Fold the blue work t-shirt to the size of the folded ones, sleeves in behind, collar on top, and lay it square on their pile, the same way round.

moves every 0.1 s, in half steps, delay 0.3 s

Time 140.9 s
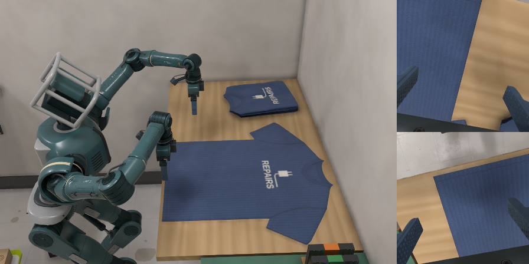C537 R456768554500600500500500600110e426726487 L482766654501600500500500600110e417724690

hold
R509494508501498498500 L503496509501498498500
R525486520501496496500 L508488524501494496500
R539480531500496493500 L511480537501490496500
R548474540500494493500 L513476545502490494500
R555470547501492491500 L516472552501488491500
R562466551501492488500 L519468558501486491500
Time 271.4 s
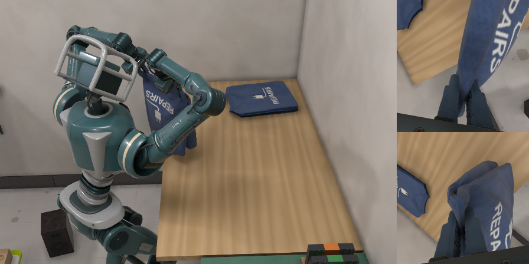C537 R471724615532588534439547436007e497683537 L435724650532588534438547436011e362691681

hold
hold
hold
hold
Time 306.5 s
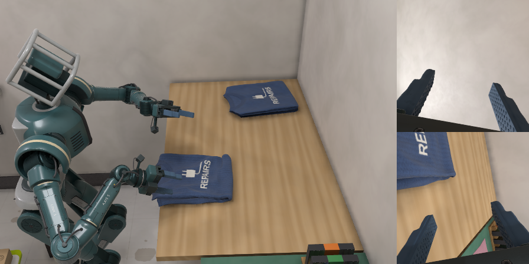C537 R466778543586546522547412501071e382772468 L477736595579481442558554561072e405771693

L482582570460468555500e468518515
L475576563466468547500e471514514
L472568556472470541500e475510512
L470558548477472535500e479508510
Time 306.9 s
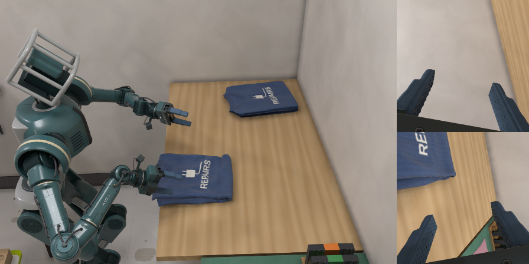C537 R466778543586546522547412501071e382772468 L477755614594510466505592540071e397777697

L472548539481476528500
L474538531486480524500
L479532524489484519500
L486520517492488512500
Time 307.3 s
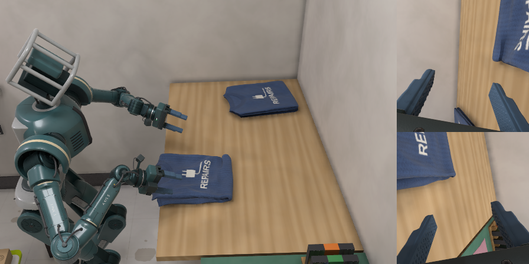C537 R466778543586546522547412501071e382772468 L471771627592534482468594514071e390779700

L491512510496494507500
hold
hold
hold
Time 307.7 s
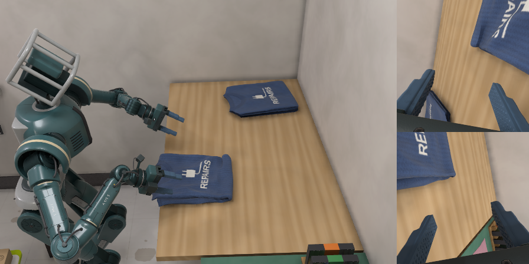C537 R466778543586546522547412501071e382772468 L466778632588546490454589500071e387781701

R496502502501500496539 L496502499499500497539
R491504503501502491500 L491504499500502493500
R487508505501502488500 L487508498499504487500e476500515
R482510509500500486500 L483508496498504484500e469500518
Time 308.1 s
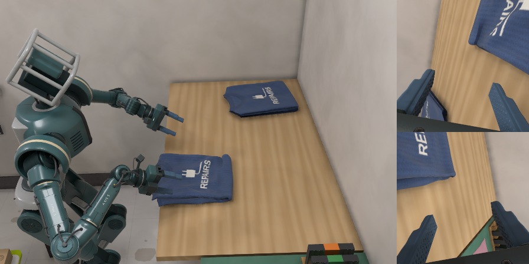C537 R466778543586545522546411501071e382772468 L466778633588546490454589499072e387781701

R477512513501500481500e468530505 L479512495500506483500e459508514
R472514513502500479500e458546513 L475514495498506482500e448520509
R470516516502500479500e451556520 L471516493496506481500e440530503
R467518516501502481500e445556528 L468518490497508479500e432534497
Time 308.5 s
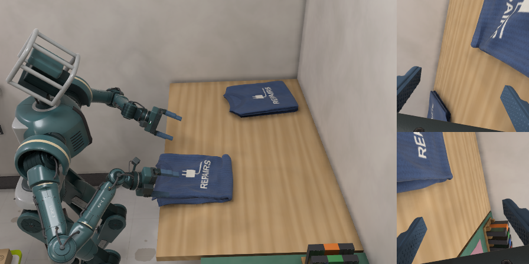C537 R463780544591536521537407500103e378775468 L462780632592537487463593500108e382782703

R465520520500502483500e439556534 L465522488498506482500e429536491
R461524522500500486500e433556539 L460526488497504486500e428536485
R460528524e430552542 L458528486498504492500e426538477
R457532524499502497500e428550550 L457530485e423540467
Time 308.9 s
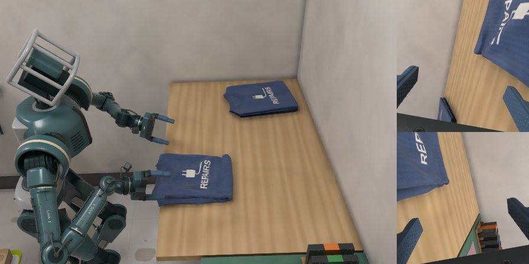C537 R456784548595522522523403499110e368786472 L456784630596523482477597500110e369787704

R456534526e428542550 L453534483e419538460
R455534527501500503500e439528541 L452536482e424528463
R455534530499500504500e452518532 L453538480501500503500
R460536531499500504500 L457540478501500506500
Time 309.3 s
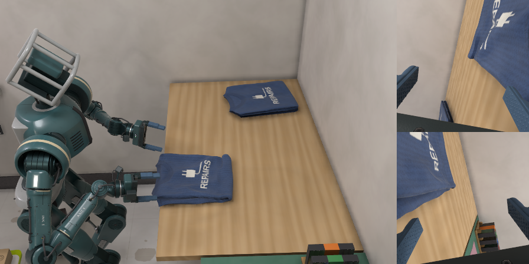C537 R446791554596518521518402500110e352798481 L446790627596518480482598500110e353796699

R469540528501500506500 L467542478500500507500
R480540523501500506500 L477542480500500507500
R488542518500500507500 L485542483500500507500
R490542515500500507500e493504510 L490542486500500507500
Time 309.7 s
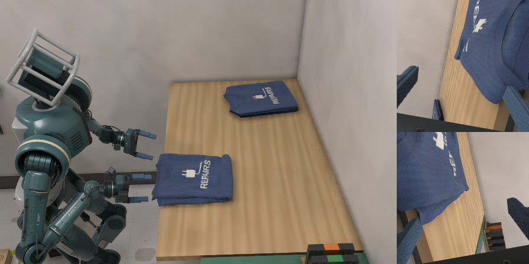C537 R437799560596520521521402500110e340803489 L436799623596520480479598500110e339800692

R494542513500500507500e497504508 L495542487499500509500
R495540511501500510500 L495540489499500509500
R496536509501500510500 L497534491500500507500
R497532508500498507500 L497530493501500506500
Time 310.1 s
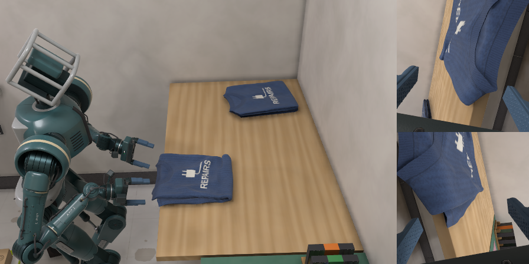C537 R434808564595525521526403500110e336804493 L433808619595526480474597500110e334802688

R499524504499498504500 L499524494501500506500e488506485
R499518502499500504500 L499518494499500504500e485506483
R499510502 L499510497e491504489
Le497500498
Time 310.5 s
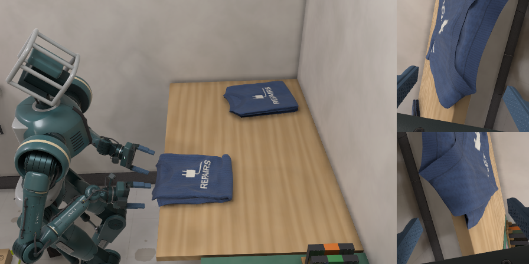C537 R433815566593531522531405500110e335805495 L433816617593531480469595500110e333803685

hold
hold
R506500502501500498500 L505500503
R511498505501500496500 L512498508499500497500
R517498507500500493500 L518496512500500493500e494502494
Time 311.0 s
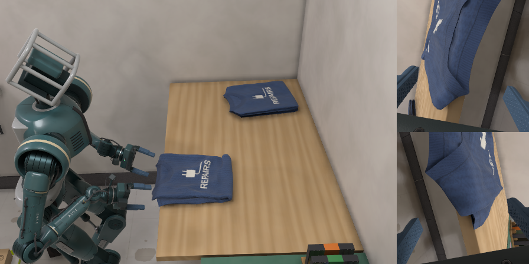C537 R433817566592532522533406500110e335805496 L433817617593532480468595500110e331804683

R519498508499500490500e497512522 L523496516499500490500e484504484
R523498508499500490500e491514535 L527496518501500488500e483506479
R524498511499500490500e495514535 L530496520501500488500e484506477
R524498511501500488500e499512531 L528496519501500488500e486508474
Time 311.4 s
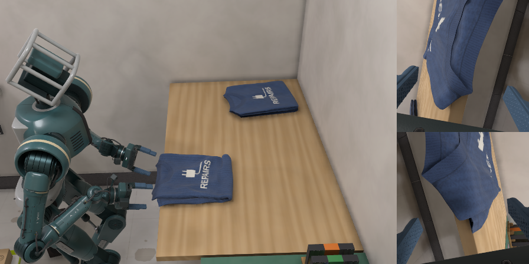C537 R435817567593529522530405500110e336806497 L435817618594529480470595500110e331804683

R522498510499500490500e499510531 L525498517499500490500e486508474
R517500507500500493500 L520496513500500493500e493506481
R514500505499500494500 L513498509501500496500e498504492
R506500502499500497500 L507498504499500497500e501502498
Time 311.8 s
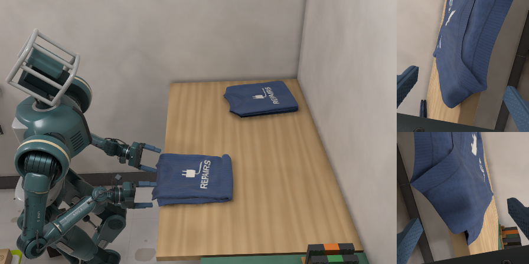C537 R440817569595521522522402500110e335809504 L441816622596521480478598500110e328806678

hold
hold
hold
R500500500500500500495 L500500500500500500495
